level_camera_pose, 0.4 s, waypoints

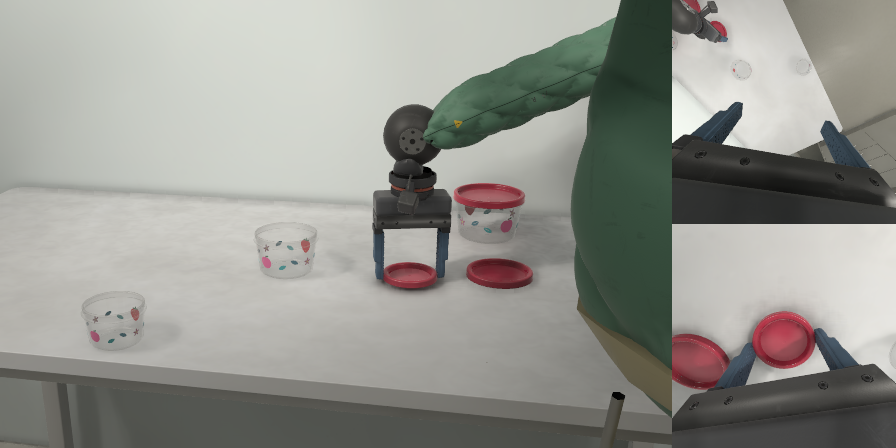R 112 465 1166, 0 100 0, -100 0 -7, 82. L -236 -53 1060, 0 100 0, -83 0 -56, 110. Camera 1234, 0 32 95, 100 0 0
R528616542500600500400500493082 L441487515500600500417500444110

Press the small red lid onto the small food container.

R510607532500600500400500493072
